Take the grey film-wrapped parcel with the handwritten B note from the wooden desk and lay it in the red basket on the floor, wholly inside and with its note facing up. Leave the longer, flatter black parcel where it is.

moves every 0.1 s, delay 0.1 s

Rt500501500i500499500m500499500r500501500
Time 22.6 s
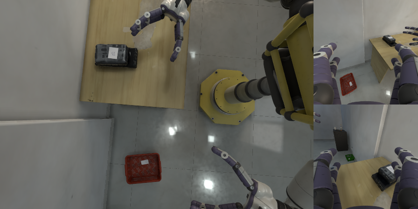C586 R497704339446507416416489553202t529383735i529616735m471616735r471384735e620752481 L549672188412530536538502592201t529617735i529383734m471383734r471617734e670741106

R496501500500501499500t500512500i500488500m500488500r500512500
R490501500501502498500
R485502500502504496500t500510500i500489500m500489500r500511500
R483501500503506493500t500506499i500490499m500490499r500510499
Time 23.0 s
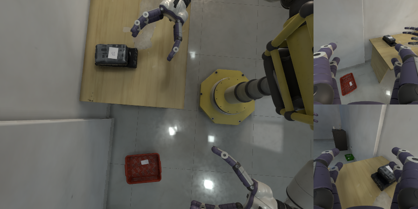C586 R494704339444509417417491555183t529395735i529604735m471604735r471396735e617752480 L549672188412530536538502592201t529617735i529383734m471383734r471617734e670741106

R482502499505509489500t500505500i500489500m500489500r500511500
R480501499506512487500t500506500i500489500m500489500r500511500
R480500499506513487500t500507500i500496500m500496500r500505500
R480500500506513487500t500508500i500496500m500496500r500504500
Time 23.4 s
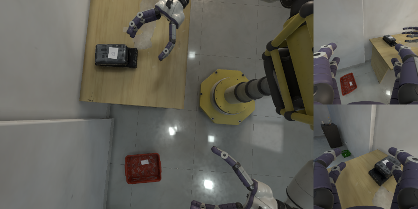C586 R485706339436524427425500566163t529403735i529592735m471592735r471408735e604750475 L549672188412530536538502592201t529617735i529383734m471383734r471617734e670741106

R480501500507513486500t500508500i500496500m500496500r500504500
R479502499507513486500t500501500i500501500m500501500r500500499
R480502499507513487500t500505501i500487501m500487501r500513501
R480503499506512487500t500502500i500498500m500498500r500502500
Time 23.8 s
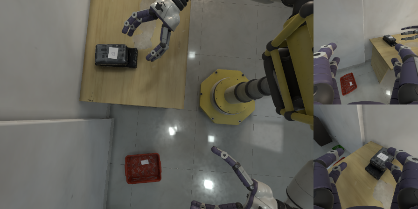C586 R477707340430543443439507579154t529409735i529589735m471589735r471412735e586745465 L549672188412530535538502593201t529617735i529383734m471383734r471617734e670741105

R480503498506512486500t500508501i500488501m500488501r500512501
R480504498507512486500t500520500i500473500m500473500r500526500
R480504498507512486500t500499499i500504499m500504499r500496499
R480506498507512486500r500488499e459480462
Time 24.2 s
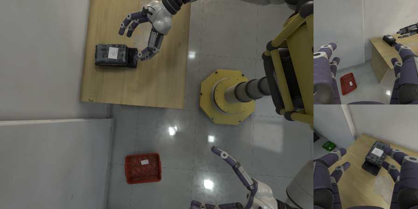C586 R468710340432560459455510589119t529424735i529569736m471569736r471431736e568737453 L549672188412530535538502593201t529617735i529383734m471383734r471617734e670741105

R480506498506513487500t500488499
R481507497507513487500e465474467
R481509498507513486500i500502500m500502500e467465475
R481510499507512487500e471461480
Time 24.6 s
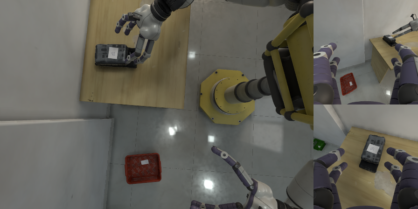C586 R461714340439576477474509596149t529412734i529587734m471587734r471413734e554726439 L549672188412530535538502593201t529617735i529383734m471383734r471617734e670741106

R482511498506512487500e474462481
R483512498506512487500e476462479
R485513498505511487500e480465481
R486514499504510489500e484469483
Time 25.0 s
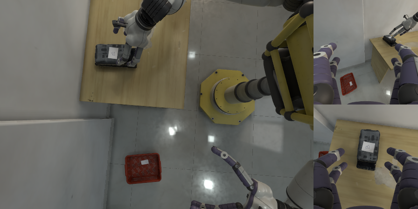C586 R454719340452587493492503600150t529412734i529588735m471588735r471413734e544711430 L549672188412530535538502593201t529617735i529383734m471383734r471617734e670741106

R488515500503507492500e489474491
R491515499502504496500e495480500
R495510500501502498500e499488505
R498504500499500500500e501496505
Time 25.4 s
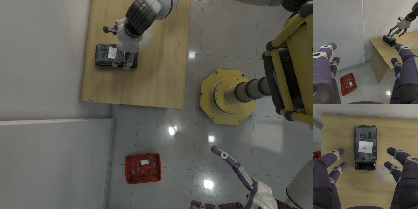C586 R450725340460592501501499600150t529412734i529588735m471588735r471413734e541702428 L549672188412530536538502592201t529617735i529383734m471383734r471617734e670741106

hold
hold
R501501499
R503506499t500499500i500501500m500501500r500499500e502497507
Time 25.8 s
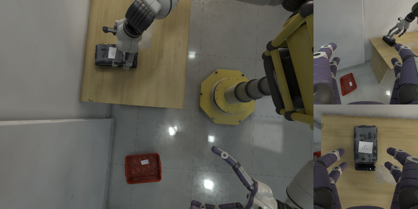C586 R450725340459591500500500600150t529412734i529588735m471588735r471413734e541702428 L549672188412530536538502592201t529617735i529383734m471383734r471617734e670741106

R504513499e503493512
R500524499e504499511
R494532499t500507500i500494500m500494500r500506500
R489535499499500500500t500513500i500488500m500488500r500512500
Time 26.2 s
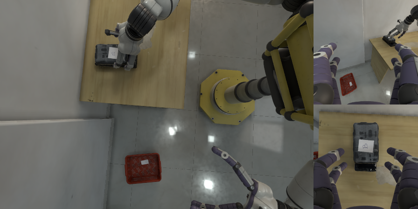C586 R450734340459591501501500600149t529413734i529588735m471588735r471413734e542702432 L549672188412530536538502592201t529617735i529383734m471383734r471617734e670741106

R488531500i500488500m500488500r500512500
R490522500t500507500i500488500m500488500r500512500
R493516500t500503500i500488500m500488500r500512500
R496508500t500503500i500488500m500488500r500512500
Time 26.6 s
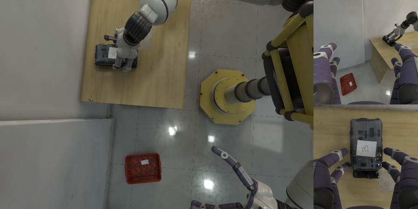C586 R446744340460591500501500600123t529425735i529573735m471573735r471427734e543706431 L549672188412530536538502592201t529617735i529383734m471383734r471617734e670741106

Rt500506500i500502500m500501500r500500501
Rt500496500i500499500m500499500r500501500
Rt500503500i500489500m500489500r500512500
Rt500510500i500475498m500476498r500524498
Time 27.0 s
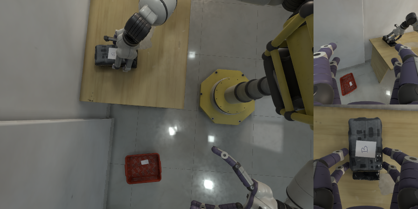C586 R446745340459591500501500600121t529425735i529572735m471572735r471427735e543706431 L549672188412530536538502592201t529617735i529383734m471383734r471617734e670741106

Rt500519499i500468497m500468497r500532497
R500499500i500471497m500470497 L499500500t500494500i500506500m500506500r500494500
R500494500m500471497 L496501502t500488500i500512500m500512500r500488500
R500485500 L491502505499501500500t500489500i500512500m500512500r500488500
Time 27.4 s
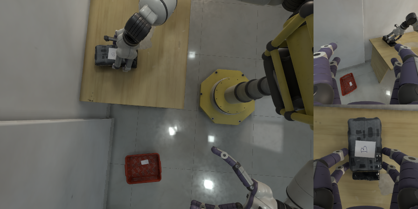C586 R446745340459591500501500600117t529427735i529569735m471570734r471427735e543706432 L549672189412530536538502592195t529611735i529390735m471390735r471610735e670741106

R501471499500499500500 L484504508498503498500t500491500i500511500m500511500r500489500
R503462497500497500500 L478504509496506497500t500494500i500511500m500511500r500489500
R510458491500491501500 L475505511494508496500t500495500i500511500m500511500r500489500
R517462484500486501500 L475505512493510495500t500494500i500510500m500510500r500490500
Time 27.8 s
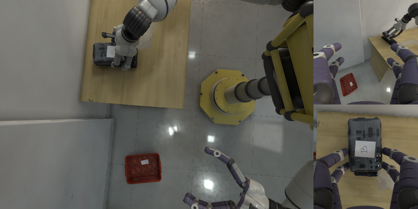C586 R447731338459591498495500600117t529427735i529569735m471570734r471427735e542700431 L540674192416535540545505589170t529600735i529404735m471404735r471596735e662736105

R523473479500482501500e500495502 L475505513493512494500t500493500i500504500m500504500r500496500
R526486476500480500500 L474505512492512494500t500492500i500503500m500503500r500497500
R527497475500480500500 L474506513492512494500t500501500i500506500m500506500r500494500
R527499475499481500500 L476506515492511494500t500491501i500522501m500522501r500478501
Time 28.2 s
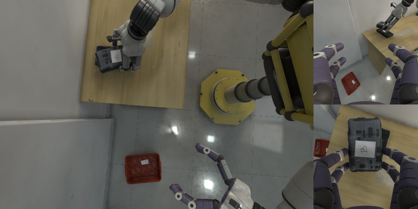C586 R458724329461591488469499595117t529427735i529569735m471570734r471427735e542698432 L530677198427547549560510579156t529592735i529410735m471410735r471590735e648728106

R528500474499481499500 L476506516492511494500t500499500i500503500m500503500r500497500e458484514
R527500475499480499500 L477507517492511494500t500497500i500494500m500494500r500506500
R527501474499480499500 L478508519492511494500t500502499i500488499m500488499r500512499
R527500475499481500500 L481508520492511494500t500500499
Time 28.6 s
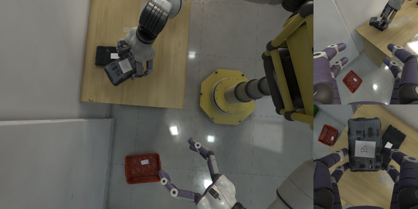C586 R469724318466591478444499583117t529427735i529569735m471570734r471427735e542700432 L521681205441559555574512566152t529590735i529412735m471412735r471588735e631721112

R528500474499481500500 L484508522492511494500
R528500474499480500500 L487509524491511494500
R527500474499480499500 L491510525491510495500
R528500474499480499500 L496511526491510495500
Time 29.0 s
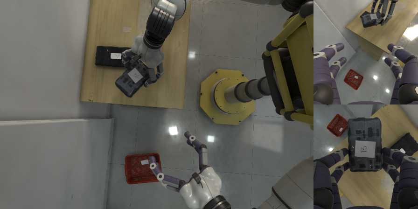C586 R481724307473591470423499564117t529427735i529569735m471570734r471427735e542701430 L516685215456570556585512551153t529590734i529411735m471411735r471589735e616713120

R527500473499480499500 L501512525492510494500
R527500473499480499500 L504512525492511494500
R526500474499481499500 L505513525492511494500e479481515
R527500474499481499500 L505515525491512494500e482475511
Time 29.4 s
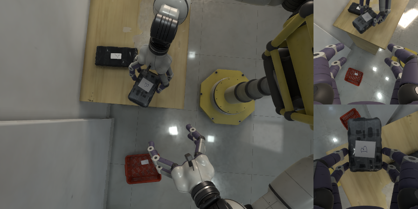C586 R493725296483592464408499540117t529427735i529569735m471570734r471427735e540702426 L518691225472580553593510535153t529590734i529411735m471411735r471589735e606706127

R527500474499481500500 L503516522491511494500e485472508
R527500473499480500500 L502518521492512494500e486472508
R527500473499481499500 L501520519492511494500e487472508
R526500474499482499500 L500521517493510495500e488475509
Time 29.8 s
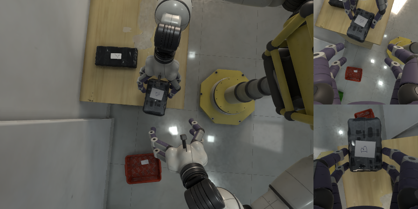C586 R504725285494592461401499513117t529427735i529569735m471570734r471427735e538703418 L520699234488588546598504518153t529590734i529411735m471411735r471589735e600694131

R527499473499484499500 L500522517494508496500e492479506
R527499473499487500500 L500522514496506498500e495483503
R523500477499492500500 L500519510498504499500e498492501
R516500485 L499513505
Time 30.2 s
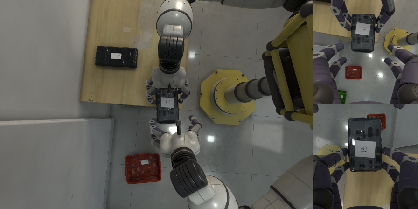C586 R515725274502592460400499493117t529427735i529569735m471570734r471427735e536703410 L520708239498592540600499507153t529590734i529411735m471411735r471589735e596687134

R508499493499499499500 L499506503
L500502501
hold
hold
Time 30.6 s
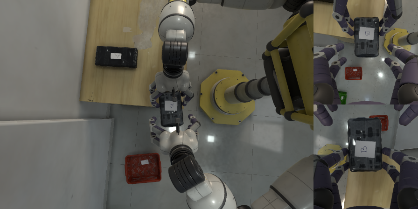C586 R518725273503592460400500492117t529427735i529569735m471570734r471427735e536703408 L520709240497591541600500507153t529590734i529411735m471411735r471589735e597688133

R500499500498500500500 L501505502t500499500i500501500m500501500r500499500
R500499500 L501511504
L501521508500499501500
R500499500500500500500 L501526510501499502500t500493500i500506500m500506500r500494500
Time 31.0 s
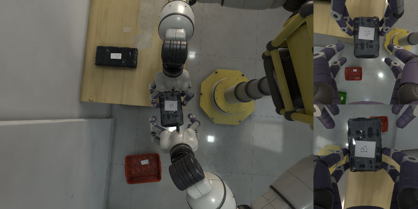C586 R518725272503591459400500492117t529427735i529569735m471570734r471427735e536704409 L520713242496591541600501508152t529589734i529411734m471411735r471589735e597691133

L502528512t500488500i500512500m500512500r500488500
L501525510i500512500m500512500r500488500
L501519508500500501500t500493500i500512500m500512500r500488500
L500513506t500496500i500512500m500512500r500488500
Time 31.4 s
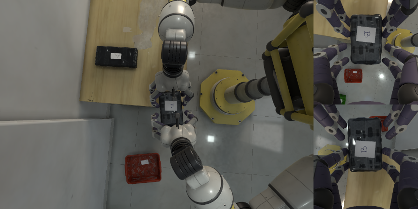C586 R518725273503591459400500492117t529427735i529569735m471570734r471427735e536704409 L520724246495591541600502508128t529577734i529424734m471424734r471576734e598697134

L500506503t500496500i500512500m500512500r500488500
L500503501t500494500i500501500m500503500r500501500
Lt500492500i500499500m500499500
Lt500500501i500507500m500507500r500493500
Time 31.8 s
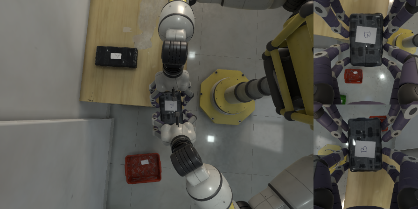C586 R518725273503592460400500492117t529427735i529569735m471570734r471427735e536703408 L520725247494591541600503508120t529573734i529427734m471428734r471575734e598698134

Lt500493500i500520499m500519499r500480499
Lt500486500i500531497m500531497r500471498
R500499500t500513499i500479498m500479498r500525498 Lt500482498i500531496m500531496r500468497
Rt500504500i500493500m500493500r500508500 Lt500483499i500529497m500529497
R499497501t500499500i500501500m500501500r500499500 L501500499
R499493503t500497500i500503500m500503500r500497500 L500501493
R499487505t500495500i500505500m500505500r500496500 L499502484
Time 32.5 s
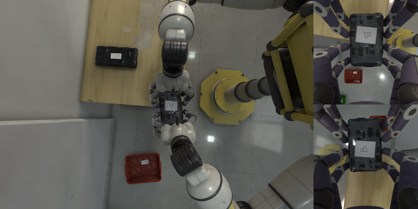C586 R518725273503591460400500492120t529424735i529570735m471571735r471425735e536703409 L520725247494591541600503509117t530573735i529431734m471431734r471573734e599698133

R499479510t500483500i500521500m500520500r500484500 L498505469
R499471513t500482500i500523500m500523500r500480500 L496507458501500500500
R499461515m500518500r500485500e497481502 L494512449501498500500
R499455516501500500500t500496500m500507500e496474502 L493517447501495500500
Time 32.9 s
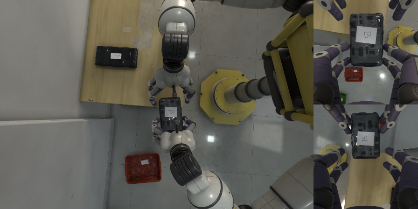C586 R517715277503591459400499493157t529407735i529590735m471591735r471408735e536698411 L519728233494591541600503508117t529573735i529431734m471431734r471573734e606700125

R500452515e496458507 L491522447500492499500
R500452513e497454509 L490525448499489499500
R500456509 L489527451499486500500
R499462507e499466502 L487531451499484500500
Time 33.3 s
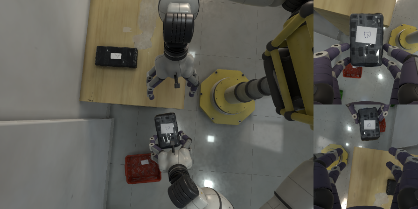C586 R517696283502591459400499493163t529406735i529594735m471594735r471406735e534682414 L515738212490591541598502520117t529573735i529431734m471431734r471573734e617703116

R499472503e500469502 L486533452500484500500
R500481501e501475504 L486533456500485501500
R500491500 L485536457499484501500
L484537458499484501500
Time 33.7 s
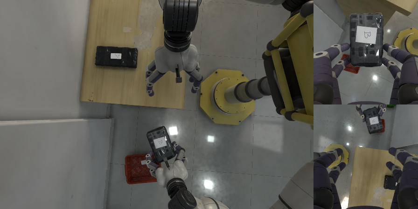C586 R517685284503591460400500493163t529406735i529594735m471594735r471406735e534672415 L510751192482591538591501541117t529573735i529431734m471431734r471573734e627708110

R500500500 L484537460500484501500
L484539461500484501500
L483540463499484501500
L482542463499484500500
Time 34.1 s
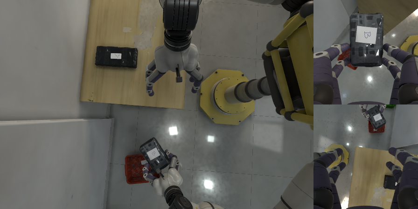C586 R517685284503591460400500492163t529406735i529594735m471594735r471406735e534672415 L503767176475591533580500561117t529573735i529431734m471431734r471573734e633713108

L483541465499485501500
L483543465499484501500
L483544468499484502500
L483545469499484502500
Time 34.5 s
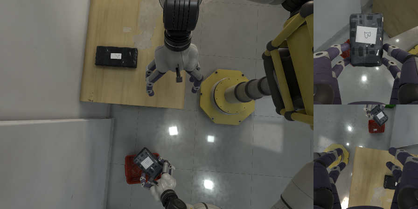C586 R517685284503591460400500492163t529406735i529594735m471594735r471406735e534672415 L496785161470592527565499576117t529573735i529431734m471431734r471573734e635718109

L484547469499484502500
L485547472499484502500
L486548475499484502500
L487551476499484501500
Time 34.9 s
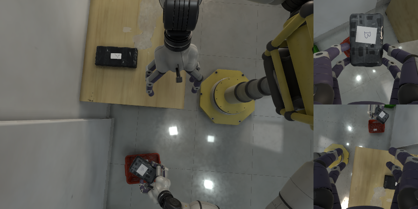C586 R517685284503591460400500492163t529406735i529594735m471594735r471406735e534672415 L489805148465592519546499589117t529573735i529431734m471431734r471573734e635725112

L487552477499484501500
L488552480499484502500
L489553482498484502500
L490555484498484502500
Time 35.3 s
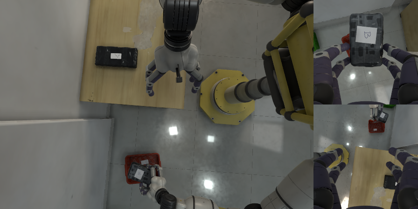C586 R517685284503591460400500492163t529406735i529594735m471594735r471406735e534672415 L484826138462592512526498597117t529573735i529431734m471431734r471573734e632733118

L492555487498484502500
L493557489498484502500
L495556493498486502500
L496556496499488502500
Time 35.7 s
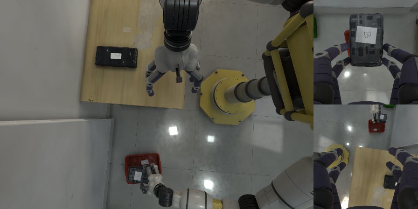C586 R517685284503592460400500492163t529406735i529594735m471594735r471406735e534672415 L482850131461592503504498600117t529573735i529431734m471431734r471573734e627741127

L497553499499490502500
L498548500498493502500
L498536501
L499524502
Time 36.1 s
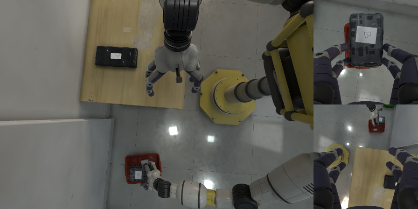C586 R517685284503592460400500492163t529406735i529594735m471594735r471406735e534672415 L481871130461592499492498600117t529573735i529431734m471431734r471573734e622749138

L499510502
hold
hold
hold
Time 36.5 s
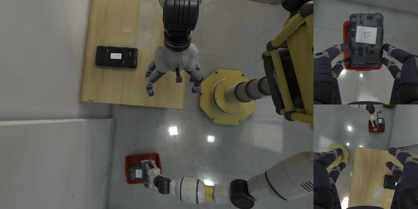C586 R517685284503591460400500492163t529406735i529594735m471594735r471406735e534672415 L481875130460592497492500600117t529573735i529431734m471431734r471573734e622750140

hold
hold
L499499501
L499498501
hold
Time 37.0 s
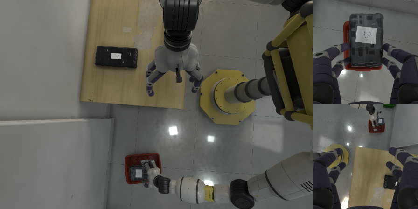C586 R517685284503591460400500492163t529406735i529594735m471594735r471406735e534672415 L480875130460592497492500600117t529573735i529431734m471431734r471573734e622750140

hold
hold
R500501500 L500500500
R500505500e499506499 L500504500e500504499
R500513500e499515498 L500512500e499509496
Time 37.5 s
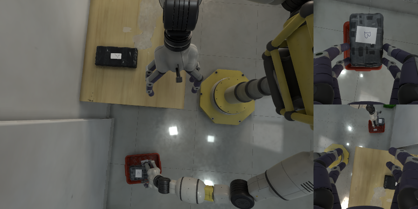C586 R517685284503591460400500492163t529406735i529594735m471594735r471406735e534673415 L480875130460592497492500600117t529573735i529431734m471431734r471573734e621750140

R500522500e498524498 L501522501e498515495
R499528500e498528499 L501528500e497518497
R500525500e498526500 L500525500e498518498
R500521500e498523500 L500520499500500500500e499517496
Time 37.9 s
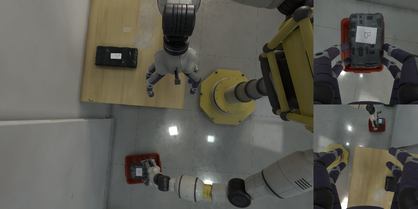C586 R517696284503591460400500492163t529406735i529594735m471594735r471406735e534684414 L481886130460592497492500600117t529573735i529431734m471431734r471573734e620757139

R500520500e498522499 L500519500e500518494
R500521500e497524498 L500520500e500519493
R499522500e497525498 L500522499e501520493
R500518500e497523497 L499517499e502518490
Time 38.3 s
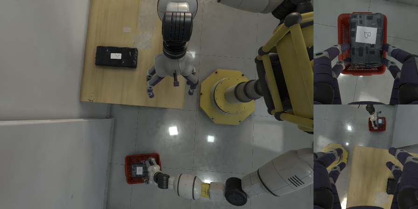C586 R517704284503591459400500492163t529406735i529594735m471594735r471406735e533693414 L481895130460592497492500600117t529573735i529431734m471431734r471573734e619765138

R501511500e497516497 L499509500500500501500e502512489
R501503500 Le502504492
hold
hold
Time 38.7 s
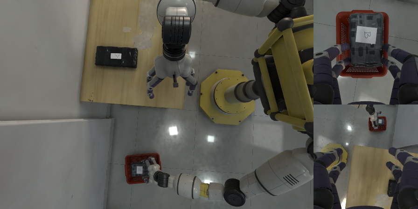C586 R517706284503591459400499492163t529406735i529594735m471594735r471406735e532697413 L480897130460591496492500600117t529573735i529431734m471431734r471573734e620767135

hold
hold
R500502500 L500501499
R500508500e499509500 L501507500e500506497
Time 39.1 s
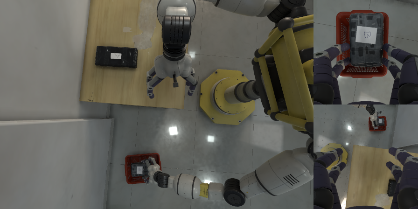C586 R517707284503591460400500492163t529406735i529594735m471594735r471406735e532697413 L480897130460592497492500600117t529573735i529431734m471431734r471573734e619767135

R499518500e498519499 L502517500e500514496
R499527500500500499500e497526500 L502527501500500500500e499521497
R499528500e497528501 L501529500e499523498
R500524500e497525500 L500524500e500522496
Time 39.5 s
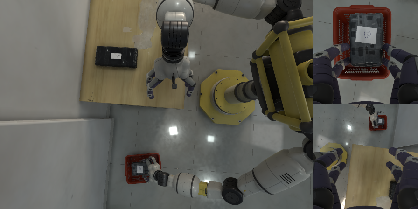C586 R516717284503591460400500492163t529406735i529594735m471594735r471406735e531707413 L481907131461592497492500600117t529573735i529431734m471431734r471573734e618775135

R500522500e496524499 L500521500e501521494
R501521500e496523499 L500519500e501521493
R501520500e496522499 L500519500e501520493
R500519500e496522499 L499518500e501520493
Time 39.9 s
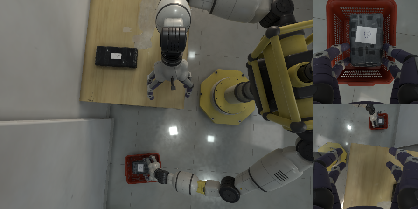C586 R517726284503591459400500493163t529406735i529594735m471594735r471406735e530716413 L481916130460592496491500600117t529573735i529431734m471431734r471573734e619783133

R500516500e495521498 L498515500e501519491
R500509500500500500500e496515497 Le502514490
R501501500 L498500499
hold
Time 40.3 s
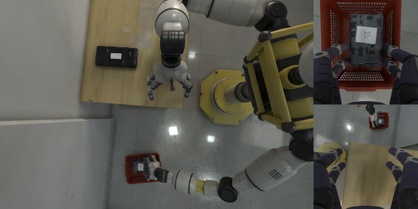C586 R517730284503591459400500493163t529406735i529594735m471594735r471406735e528722412 L481920130460592496491500600117t529573735i529431734m471431734r471573734e619789130

L499499501
hold
R500502500
L500501497
